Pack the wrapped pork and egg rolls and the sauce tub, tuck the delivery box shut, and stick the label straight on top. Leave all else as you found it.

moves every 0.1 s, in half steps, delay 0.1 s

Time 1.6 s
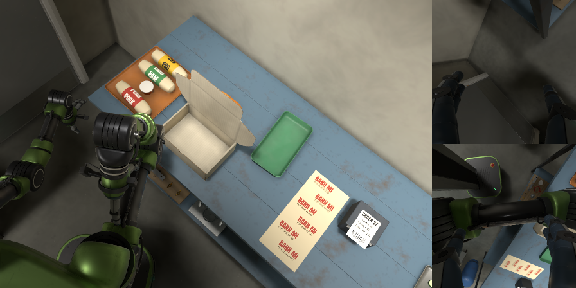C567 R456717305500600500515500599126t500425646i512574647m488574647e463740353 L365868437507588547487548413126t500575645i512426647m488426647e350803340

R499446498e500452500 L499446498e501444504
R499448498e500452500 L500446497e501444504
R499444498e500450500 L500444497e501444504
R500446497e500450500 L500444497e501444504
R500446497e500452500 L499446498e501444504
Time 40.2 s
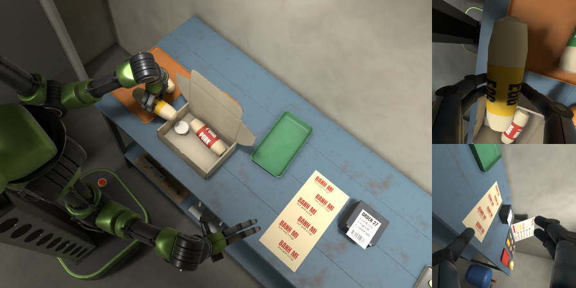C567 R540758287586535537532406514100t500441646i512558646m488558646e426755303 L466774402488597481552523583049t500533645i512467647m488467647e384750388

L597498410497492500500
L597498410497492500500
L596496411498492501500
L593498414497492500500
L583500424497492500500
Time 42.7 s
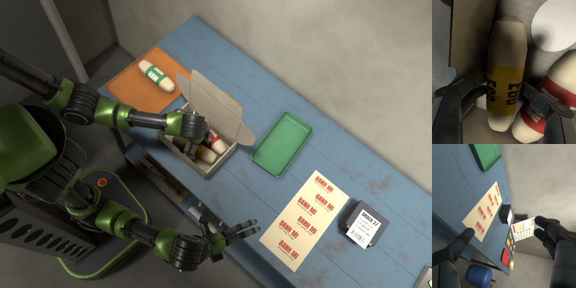C567 R540758287586534537532406514100t500441646i512558646m488558646e426755303 L502797370491598484546519587052t500534645i512465647m488465647e413733376

hold
L497500502t500503500
hold
Lt500504500
Li500499499
Lt500504500
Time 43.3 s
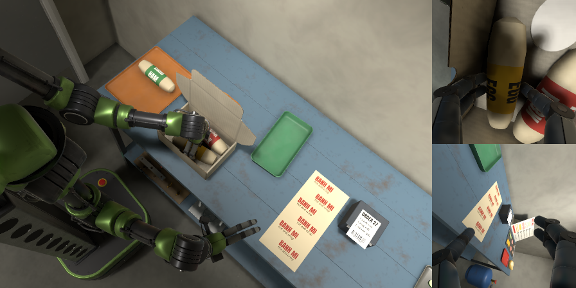C567 R540758287586534537532406514100t500441646i512558646m488558646e426755303 L502797370492598484546518587054t500535645i512464647m488464647e413733376

Lt500504500
hold
hold
hold
hold
hold
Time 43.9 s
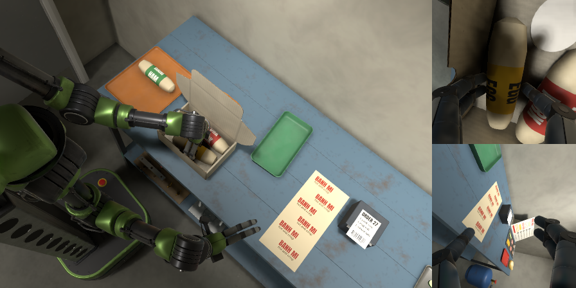C567 R540758287586534537532406514100t500441646i512558646m488558646e426755303 L502797370491598484546519587056t500537645i512464646m488464647e413733376

L497472500i500499501
L497444500
L494414502t500500501
L485402504498498497500t500504501i500495500m500495500
L461410512494494492500t500512501i500487500m500487500
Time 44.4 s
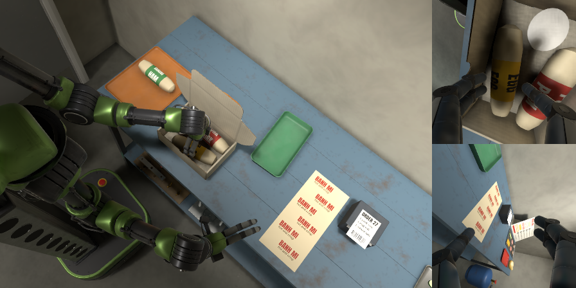C567 R540758287586534537532406514100t500441646i512558646m488558646e426755303 L502786371492598483546519587059t500539646i512462647m488463647e412733376

L433426521491490484500t500520500i500480500m500479500
L403446531489486479500
L384460539485482474500i500490499
L373468545484480472500
L369472543482480471500
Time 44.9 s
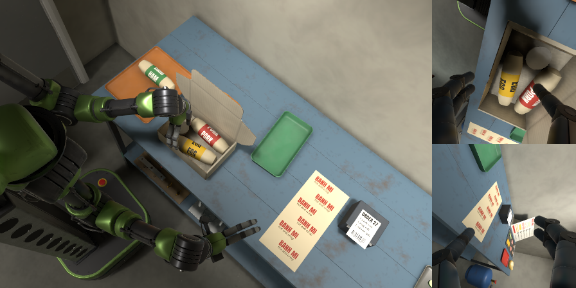C567 R540758287586534537532406514100t500441646i512558646m488558646e426755303 L486775376507597476541519589098t500558646i512443647m488443647e397744380

L369474543482482471500
L369476543482482471500
L370476544482480471500
L369476543484480469500
L369474543483480468500
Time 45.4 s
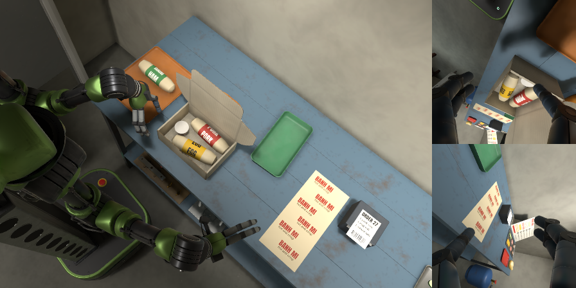C567 R540758287586534537532406514100t500441646i512558646m488558646e426755303 L460769384532589467533522592100t500559646i512442646m488442647e363755384

L369474543483480468500
L369474543481480469500
L376476539484482472500
L412482527490486480500
hold
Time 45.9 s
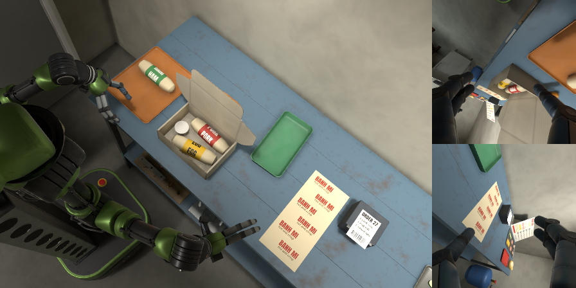C567 R540758287586534537531406514100t500441646i512558646m488558646e426755303 L434764393555575463525527593100t500559646i512442646m488442647e325751378

hold
L498500501499500498500
hold
hold
hold
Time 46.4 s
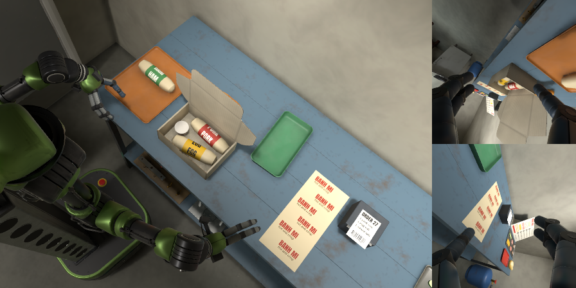C567 R540758287586534537532406514100t500441646i512558646m488558646e426755303 L431763394558573464524528593100t500559646i512442646m488442647e317748373

B499498500
B497492501
B493482503
B490472505
B486464506
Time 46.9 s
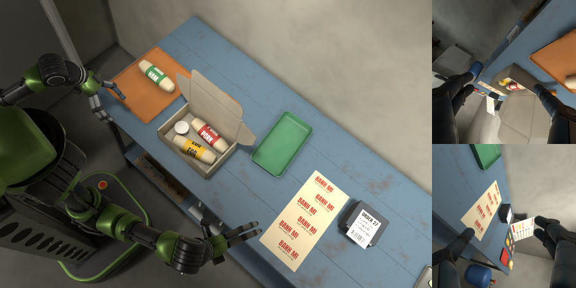C567 R543758283586534538531406514100t500441646i512558646m488558646e429755297 L433764389559572464523528593100t500559646i512442646m488442647e320748365

B483456508
B481449509
B480444510
B478441510
B477438510
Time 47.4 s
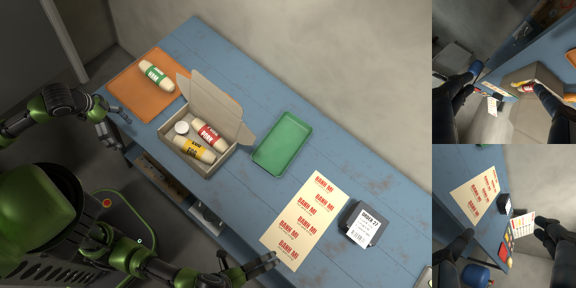C567 R555758262585534541531406515100t500441646i512558646m488558646e438755277 L441763365560573466520528594100t500559646i512442646m488442647e328748343

B477437511
B477437511
B477439510
B478442510
B480447509
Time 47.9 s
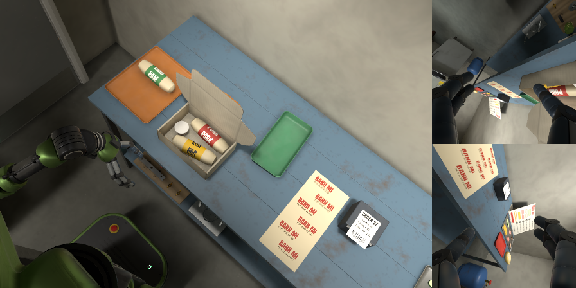C567 R571758235583534544530406516100t500441646i512558646m488558646e454755246 L454763334561573468517527595100t500559646i512442646m488442647e341748307

B483453508
B485461507
B488469506
B491477504
B495486502
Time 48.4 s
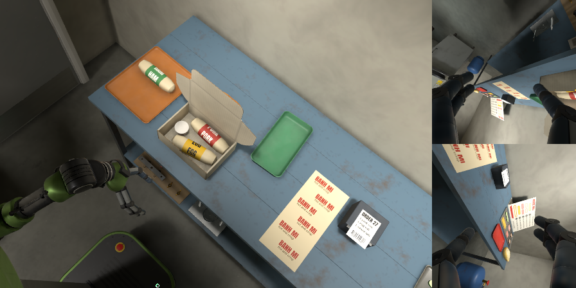C567 R583758219582534546530406517100t500441646i512558646m488558646e466755224 L463763314562573470514527595100t500559646i512442646m488442647e351748282

hold
hold
hold
hold
hold
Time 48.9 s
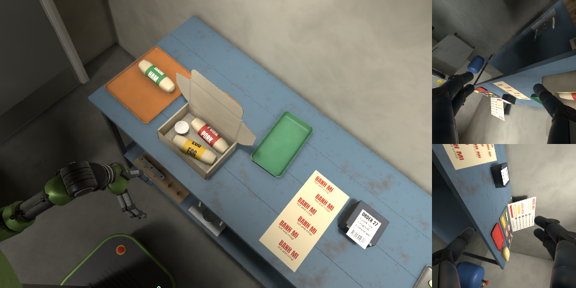C567 R583758218582534546530406517100t500441646i512558646m488558646e468755221 L463763313562573470514528595100t500559646i512442646m488442647e353748279

hold
hold
hold
hold
R497490542501494502500t500505500i500495500m500495500 L518472527494494495500t500506500i500494500m500493500
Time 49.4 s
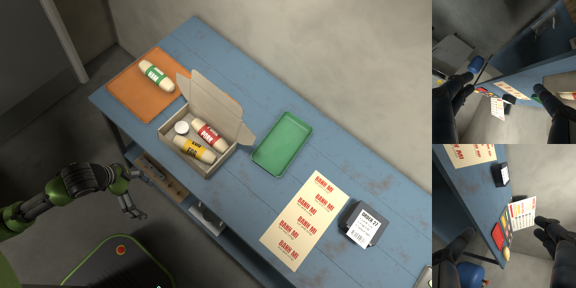C567 R584758217582534546530406517100t500441646i512558646m488558646e468755221 L464763312562573470514528595100t500559646i512442646m488442647e353748279

R497484585502488503500 L537442552488488491500t500510500i500490500m500489500
R494478618502484503500t500505500i500495500m500495500 L550420575483484488500t500509500
R493478629504482505500t500505500i500495500m500495500 L550414585483486488500
R487478631504480505500i500497500m500497500 L542414591486488488500
R483476629504480505500t500512500i500491500m500491500 L536416596487490487500
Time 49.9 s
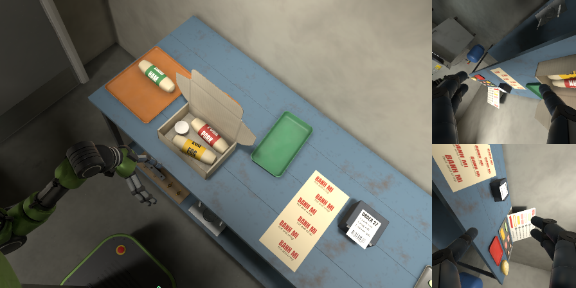C567 R583755237577536554531407518087t500448645i512551646m488551646e468755221 L472751324569565469508536593120t500569646i512432646m488432647e369753283

R477476628504480505500t500504500i500497500m500497500 L528420602490492487500
R475476628504480505500t500499500i500499500m500499500 L522424607492494486500
R472478628505480504500i500502500m500502500 L515430612495496486500
R469480627504480505500 L510436615496498488500
R466480627504480505500 L507446621497498487500
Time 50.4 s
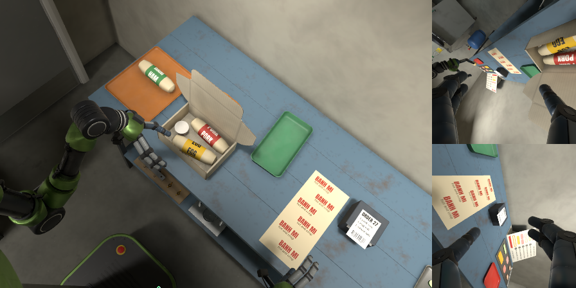C567 R578751264567537564531407520080t500451646i512548646m488548646e471755221 L478735346576556468508541591121t500569646i512432646m488431647e391755299

R463480626504480505500 L504454623499498486500
R459480624504480505500 L502466627498496484500
R458480623504480505500 L500476628499496483500
R454480621502480506500 L500490631498494481500
R451482621502482506500 L499502630498492481500
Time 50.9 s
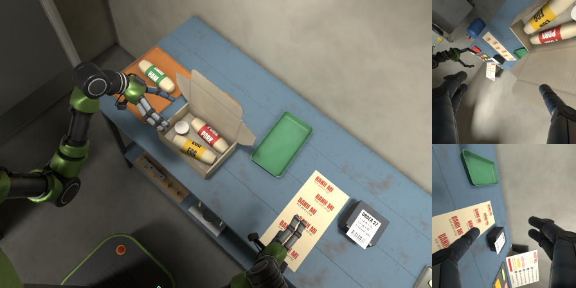C567 R569747293555538574532408523081t500450646i512548646m488548646e478755225 L479727376583546468511542590121t500569646i512432646m488431647e400750320

R448482620502482506500 L497516628497490480500
R447480619504482505500 L496530626499488478500
R444480618501482504500 L492546622497484480500
R440480616501482504500 L490558616497482480500
R438478616501482504500 L489572607495478481500
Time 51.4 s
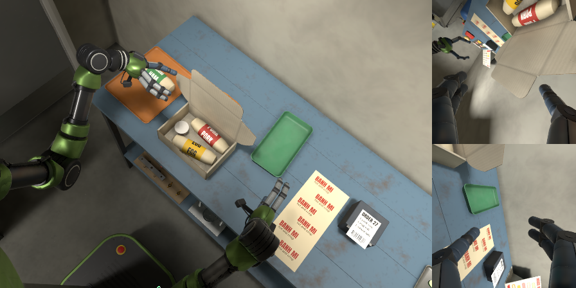C567 R559743316546539580532409526081t500450646i512548646m488548646e483754231 L479732400590534473511542590121t500569646i512432646m488431647e400748328

R435478613502482506500 L487576595497478482500
R434478611502482506500 L490558566497482487500
R432478608501482504500 L493532533
R427476606501484504500
R425474603501484504500
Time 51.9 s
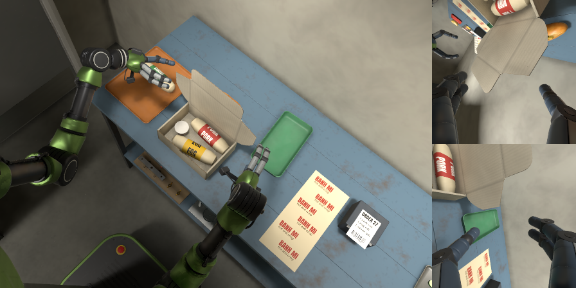C567 R546739341534540585532410530081t500450646i512548646m488548646e487751242 L477743416596524483505544590121t500569646i512432646m488431647e398747331

R422472602501484504500
R421472601501484504500
R417470599499484506500
R419470592499486506500
R440478563500490503500
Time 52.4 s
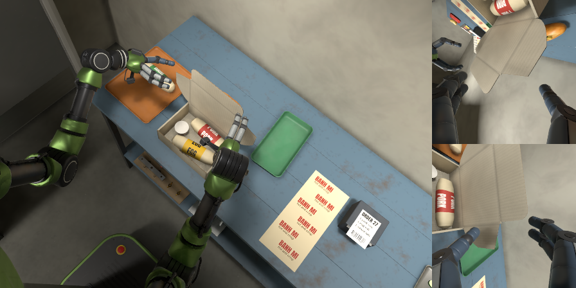C567 R529734362523542588531411534081t500450646i512548646m488548646e489746256 L477743416596524484504544590121t500569646i512432646m488431647e398747330

hold
hold
hold
hold
hold
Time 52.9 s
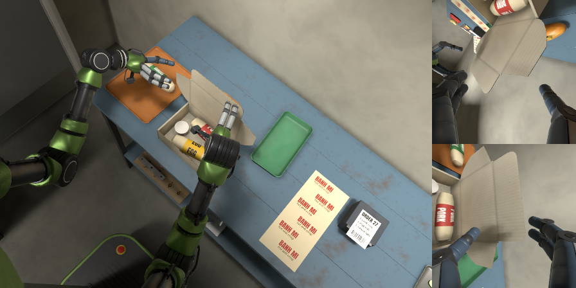C567 R523732369520542589531412535081t500450646i512548646m488548646e488744262 L477743416596524484504544590121t500569646i512432646m488431647e398747330

hold
hold
R502498496 L502498496
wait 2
L502498496
hold
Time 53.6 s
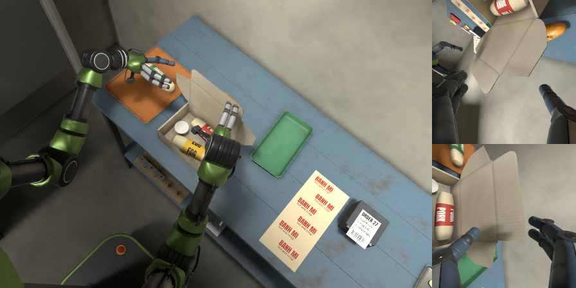C567 R523732369520542589531411535081t500450646i512548646m488548646e488744262 L477743416596524484504544590121t500569646i512432646m488431647e398747330

hold
hold
R518500524 L500496497
R536502550501500502500 L502496496501500502500
R546512563
R542526558
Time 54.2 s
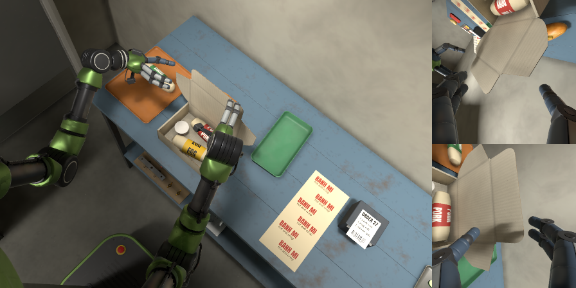C567 R527732374520542589531412534081t500450646i512548646m488548646e491741266 L477743416596525484504543590121t500569646i512432646m488431647e398747330

R530538540502500499500
R519544521505500496500
R505534504513502487500 L499496496
R494524492521504479500
R486514485528506471500
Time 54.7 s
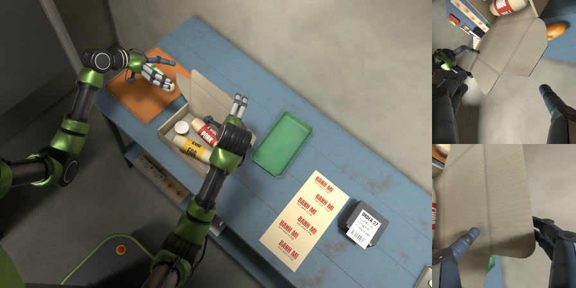C567 R532740381522537590528409531081t500450646i512548646m488548646e490742265 L478743416595525484504543590121t500569646i512432646m488431647e398747330

R484510482531506468500
R485510481533506467500
R485512481536504468500
R485516481536502468500
R487522483537502466500
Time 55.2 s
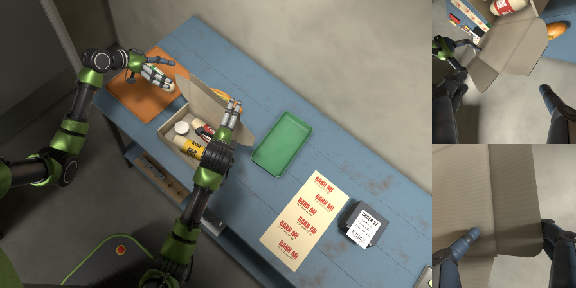C567 R529741378530513594510401511083t500450645i512550646m488549646e483748253 L478743416596525484504543590121t500569646i512432646m488431647e398747330

R487528483537500466500 L503498498
R487534483534498466500 L507498500
R488540484533498467500t500499500i500497501 L523500500
R489544486531498471500 L540502500
R490548487526498475500i500496501m500498501 L557506489
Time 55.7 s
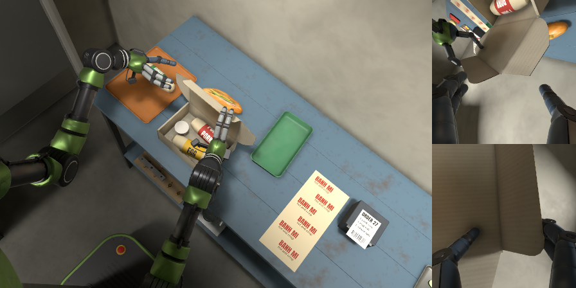C567 R527746375529482594487402486084t500450646i512551646m488550646e477753241 L479743416595525484504543590121t500569646i512432646m488431647e399747331

R491550489520498480500 L567510479
R496546491513498487500i500496501m500498501 L565518470
R497540492507498492500i500496500 L558528468
R497526490m500498500 L542538473500500500500
R497512487t500495500i500502500m500504500 L524540482
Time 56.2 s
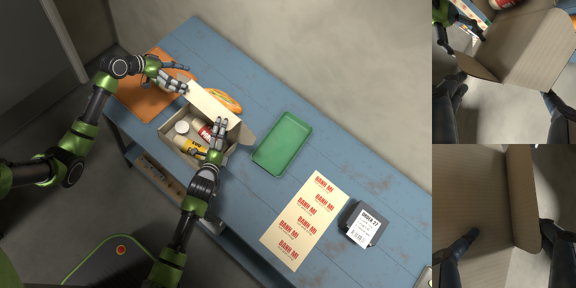C567 R525755374524466591475407472083t500450646i512550647m488549647e476754237 L492746412595525484504543590121t500569646i512432646m488431647e403747329

R502500476497496492500t500486500i500512500m500513500 L510534490
R508490464492492483500t500483500i500519500m500518500 L502526493
R516486452485488474500t500486499m500515499
R524484446480486467500t500493500 Li500502501
R527482444479484463500t500497500
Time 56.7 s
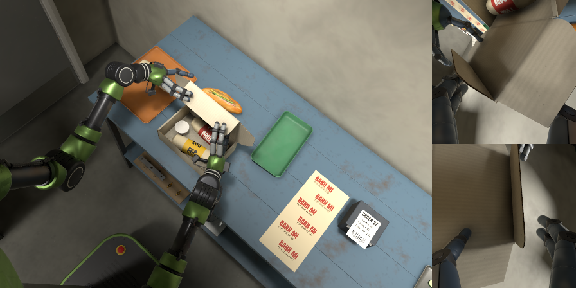C567 R526755367516469594466409476117t500433645i512567647m488566647e474755232 L494753410595525483504544590121t500569646i512430646m488431647e403748328

R529484442478484461500
R533484444478482461500 Li500503502
R540484447478482461500
R545486448478482461500 Li500504502
R548486451478484461500 Li500504501
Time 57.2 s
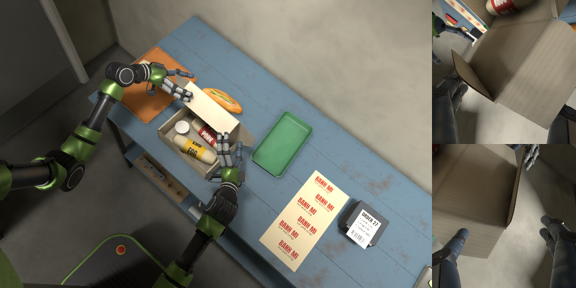C567 R533752356498483598445418484120t500431646i512568647m488568646e475755228 L494753410595525483504544590122t500569646i512430647m488431647e403748327

R548488458478484461500 Li500504501
R550488469478484461500
R548488494478482461500
R545490519476482463500 Li500504500
R533492543476484463500
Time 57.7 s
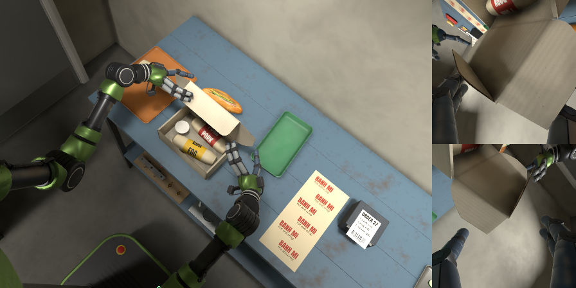C567 R543750351483501599425434488120t500431646i512568647m488568646e481754233 L494753410595525483504544590121t500569646i512432647m488431647e403748327

R518492557476484463500
R500496566479486466500
R485500567481486469500 L500500497i500503501
R482510552487492477500
R484516532492496486500
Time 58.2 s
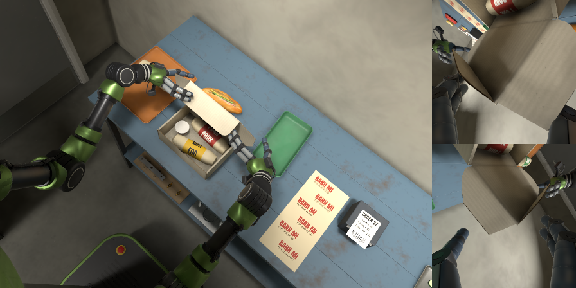C567 R545750362475520595413451488120t500431646i512568647m488568646e488751243 L495753410595525484504544590121t500569646i512432646m488431647e403748327

R490516513
R495508504
hold
hold
hold
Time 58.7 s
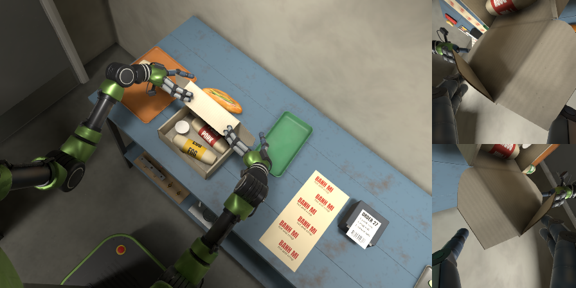C567 R543753366475525594411456488121t500431646i512569647m488568646e489750245 L495753410595525484504543590121t500569646i512432646m488431647e403748327

R498498494497508502500t500501500m500499500 L496498495498490504500i500501501m500504500
R494498489494518505500t500506501i500496501m500495501 L494498492495482506500i500501500
R492496486492526506500t500514503i500490502m500489502 L491496489493476508500i500501500m500504500
R492496486492526506500t500515503i500489503m500489503 L491494489493474508500m500507499
R494494489492524506500t500507502i500493502m500494502 L493492490493476508500t500495501i500503501m500502500
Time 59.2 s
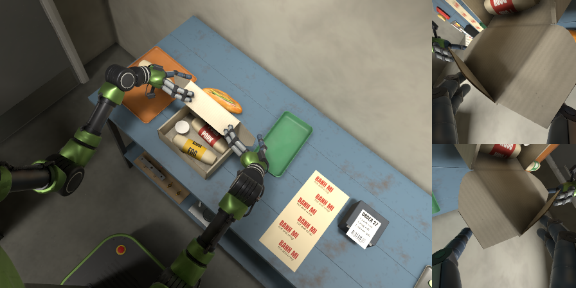C567 R542753365483527595411454498107t500440647i512565648m488561648e487751244 L494753410596528492494546589118t500569646i512433646m488436647e402749324

R495494494492520506500t500500499i500496500m500499499 L496494491493478508500t500493502i500505502m500501501
R495494496492518506500t500496498i500499499m500502498 L498494491494480505500t500492501i500506501m500501501
R494494499495518506500m500502499 L500492493494482505500t500495501
R494494499495518506500t500500499i500498500m500499500 L501492492494484505500i500504500
R493492498495516506500t500503500i500496500m500497500 L501492492494484505500t500498500i500505501m500502500
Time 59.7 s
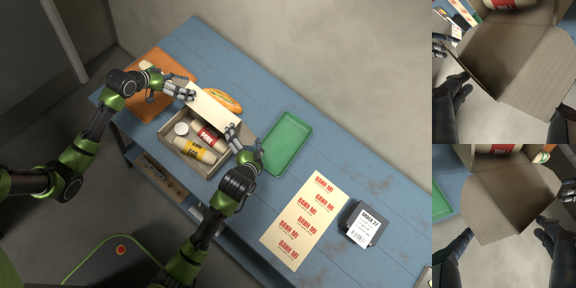C567 R542752364496532595414450513102t500441647i512561648m488559648e484751244 L493752409595532505479550584107t500562647i512437647m488440648e402750320

R492492499495516506500t500505500m500496500 L501492492494484505500m500502500
R492492499495516506500t500506500i500495500m500495500 L501492492494484505500t500498500m500502500
R493494500496516508500t500508500i500494500m500495500 L503494490494484505500t500497500i500503500m500502500
R493492500496516508500t500508500i500493500m500494500 L503494490492484503500m500502500
R492492499496514508500t500510500i500492500m500493500 L503494490491484504500t500497500i500502500m500502500
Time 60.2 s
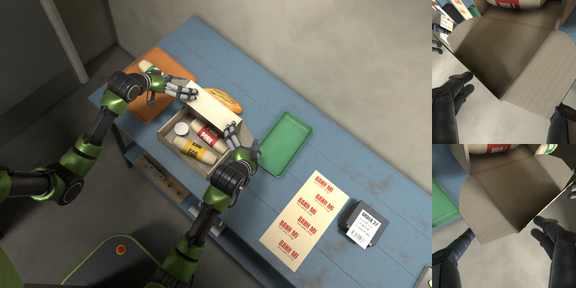C567 R541751364505535593419446525091t500446646i512556647m488552648e483751245 L493751407592536513468553578101t500560647i512441648m488442648e402751318

R489492499494514509500t500511500i500490500m500492500 L501492489489484506500t500497500i500502500m500503500
R489494499494514512500t500512499i500489500m500491499 L500492487489486506500i500503500
R489496499494514512500t500512499i500487500m500490499 L499492488488486504500t500497500i500503500m500503500
R489496499495514514500t500513498i500484499m500489498 L500494487488486504500t500496500i500504500m500503500
R489496499495512514500t500514498i500482498m500487498 L500494487487486503500t500495500i500504500m500504500
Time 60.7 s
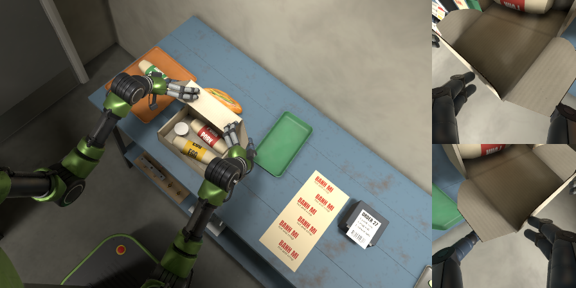C567 R539750364512539591427441535066t500460645i512546647m488540647e483750248 L493750406590540520459558570094t500556646i512444648m488446647e403751318

R490494500497512515500t500515497i500481497m500487498 L500494487484488502500t500494500i500505500m500505500
R490494500498512517500t500515497i500482497m500487498 L503494488483490501500t500492500i500506500m500506500
R490496503501510522500t500513497i500486498m500489499 L503494488478490497500t500492500i500507500m500507500
R490498503503508528500t500507498i500491499m500495499 L506496488472490493500t500490499i500508499m500508499
R488498504509508531500t500500501i500498501m500501501 L507496487470492490500t500489499i500509499m500509499
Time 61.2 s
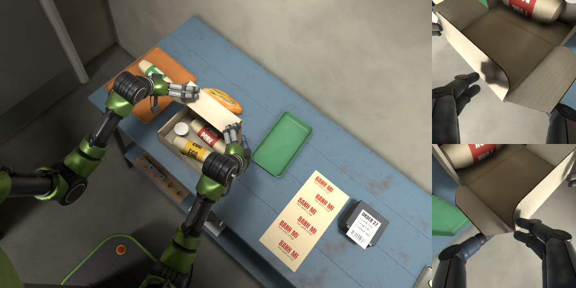C567 R537749365514542590438433541029t500478642i512527645m488522644e483749250 L494749404588542522453567558079t500549646i512453647m488454647e405750318

R488498504510508533500t500495502i500503501m500505501 L509498486469494486500t500486499i500510499m500510499
R488500504514506532500t500494502m500505502 L509498486468494482500t500484498i500511499m500511499
R491502504516506531500t500495502i500502501m500504502 L507500487470494480500t500485498i500510499m500510499
R492502503514504522500t500496502i500500501m500503501 L506500491478496484500t500490499i500506499m500506499
Rm500502501 Lt500495500i500504500m500503500
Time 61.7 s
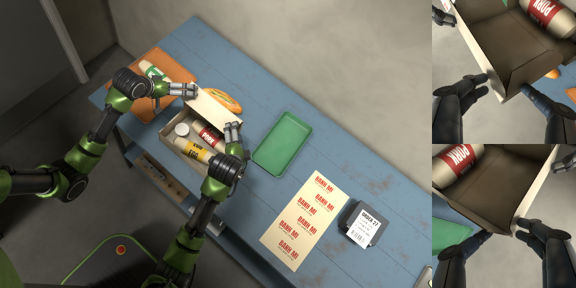C567 R535749366510537593457418537038t500473644i512529646m488527646e485749251 L495749402591537519459582540050t500535644i512467646m488468646e406749320

Rt500498501 Lt500495500i500504500m500504500
Lt500494500i500504500m500504500
Rt500499501i500498501 Lt500495500
Li500504500m500503500
Lt500496500i500504500m500503500
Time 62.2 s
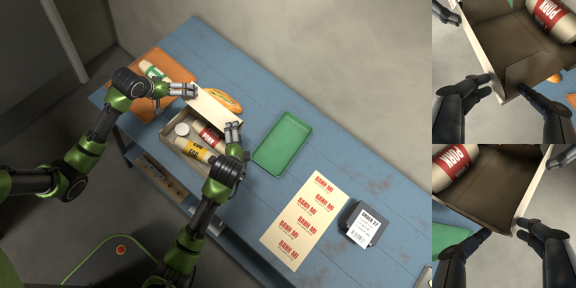C567 R534749366509535593460415535041t500471646i512529647m488528647e485749250 L496749401592535518460584536041t500530645i512470646m488473646e405749321

R499500498t500499500 Li500504500
Lt500496500i500504500m500502500
Li500505499m500502500
Ri500499500 Lt500496499m500502500
Ri500499499 Li500505499
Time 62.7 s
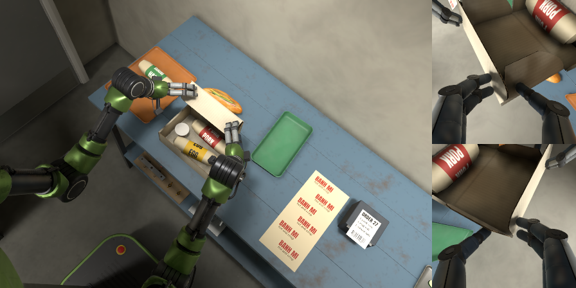C567 R534749366509535593460415535041t500470646i512528647m488528647e485749250 L496749401592535518460584536036t500527645i512472646m488476645e405749321

R499500498498500501500i500500499m500501500 L500498497498500501500t500499500i500504500m500500501
R502498499493506508500t500499499i500501499 L502498496492494506500i500502500m500498501
R504496499485512517500 L508498494484484512500t500502501i500501500m500496501
R507496500480518523500 L511496491477478515500t500503501i500499500m500495500
R510494500479518526500 L513496490473476518500t500504501m500495500
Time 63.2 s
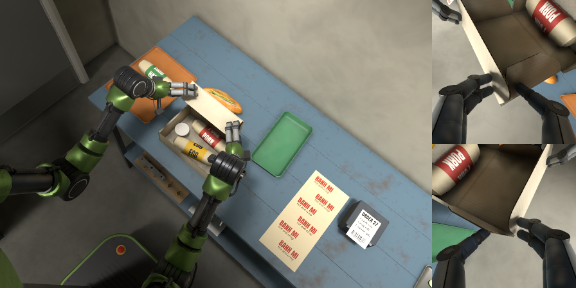C567 R535749366511541590468415543043t500469645i512529646m488529647e487748254 L496749401589541521454585527038t500528645i512472646m488474646e408748322

R507496500485514519500 L510496493478482514500i500498500m500497500
Lt500502500
Rm500499499
R499498496t500503500i500497500m500496499 Li500500501
Rt500505499i500495499m500495499
